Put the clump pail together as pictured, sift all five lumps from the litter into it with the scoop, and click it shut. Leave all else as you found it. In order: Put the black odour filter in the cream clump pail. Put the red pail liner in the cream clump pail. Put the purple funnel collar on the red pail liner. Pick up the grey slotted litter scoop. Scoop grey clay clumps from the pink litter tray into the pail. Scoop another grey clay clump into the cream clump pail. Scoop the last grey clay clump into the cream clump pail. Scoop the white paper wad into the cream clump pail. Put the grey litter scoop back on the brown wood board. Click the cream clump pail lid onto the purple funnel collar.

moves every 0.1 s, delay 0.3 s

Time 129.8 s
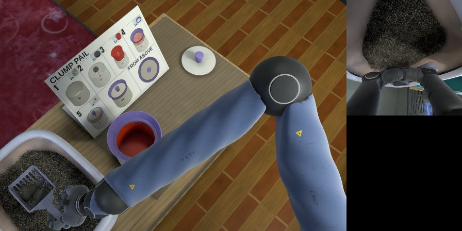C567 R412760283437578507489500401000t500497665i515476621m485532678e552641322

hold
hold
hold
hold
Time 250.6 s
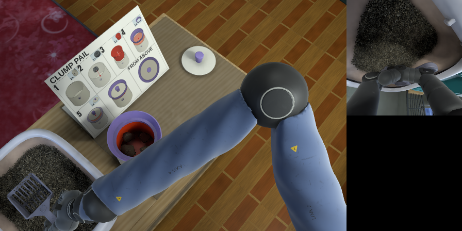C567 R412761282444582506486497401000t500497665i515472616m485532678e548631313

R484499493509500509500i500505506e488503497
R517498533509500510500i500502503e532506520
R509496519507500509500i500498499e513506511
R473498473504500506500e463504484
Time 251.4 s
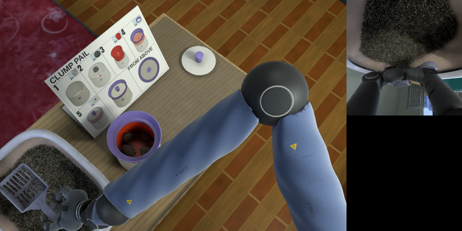C567 R405760281430570517486510401000t500497665i515477622m485532678e541632311

R482499463490500488500e469496482
R507499495489500485500e507499502
R535494531488500485500e543501521
R514491510489500488500e512501507
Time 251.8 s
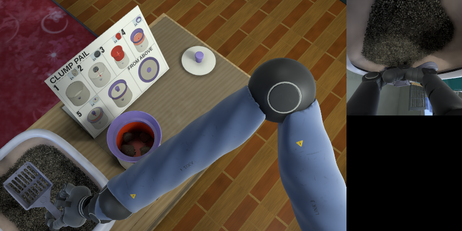C567 R408760282433573512487504401000t500497665i515476621m485532678e547632314

R474491469492499491500e464500483
R483496482497499495500e481500492
R522501525502500501500e530503516
R518503517506500508500i500498497e521505514
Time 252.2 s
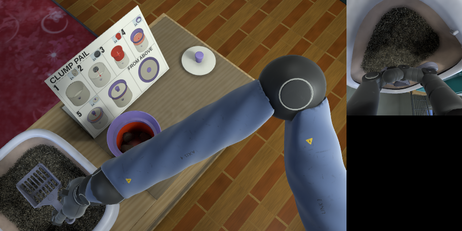C567 R411758281449586499486490401000t500497665i515476621m485532678e546631312

R480507473510500513500i500497495e469505488
R474507474512500514500i500496494
R506502519513501513500i500498497e517507513
R515497526508501510500i500500501e523506516
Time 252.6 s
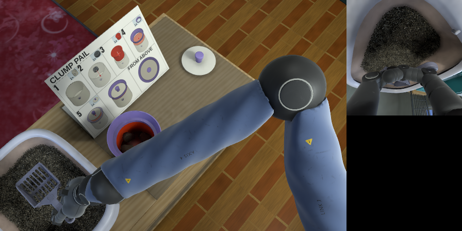C567 R411759282442581505487496401000t500497665i515475619m485532678e547631313

R489497488503500505500i500501502e483503494
R481500472499500498500e472501487
R500501489495500493500e499500499
R515498507494500493500
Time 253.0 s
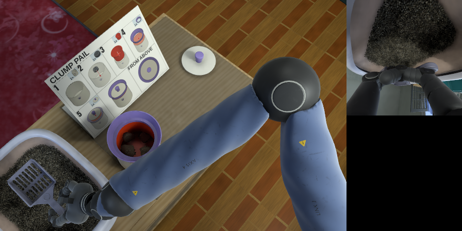C567 R412759287432572514486506401000t500497665i515473617m485532678e551632315

hold
R503499501
hold
hold
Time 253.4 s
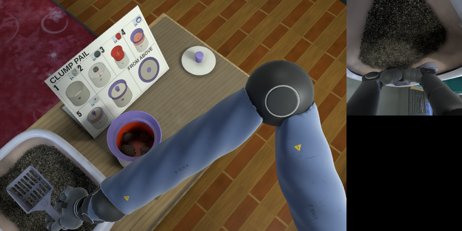C567 R412760284438578510486501401000t500497665i515474618m485532678e548631314

hold
hold
R501499500
hold
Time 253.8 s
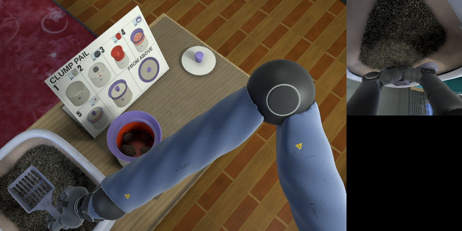C567 R411760283438578510486501401000t500497665i515474618m485532678e548631313

hold
hold
hold
hold
